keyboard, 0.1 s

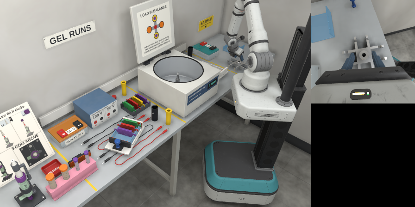R 616 1043 1819, 49 81 33, 58 -2 -82, 53. Base. Camera 1117, 0 63 78, 100 0 0

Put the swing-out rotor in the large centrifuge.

-
